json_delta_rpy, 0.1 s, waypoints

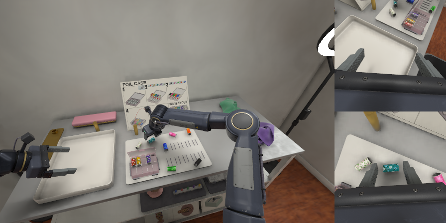R 615 -55 824, 37 19 -91, 46 -89 0, 54. L 472 283 915, 32 -69 -64, -91 -43 0, 110. Base. Camera 57 -19 1415, 77 -18 -61, -23 -97 0

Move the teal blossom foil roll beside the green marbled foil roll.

{"right": {"position": {"x": 0.6, "y": 1.1, "z": -19.4}, "rotation": {"roll": 0.0, "pitch": -0.2, "yaw": 0.2}}, "left": {"position": {"x": -0.3, "y": -0.5, "z": 0.2}, "rotation": {"roll": 0.0, "pitch": 0.2, "yaw": -0.4}}, "base": {"forward": -0.2, "left": 0.1, "turn_left": 0.0}}
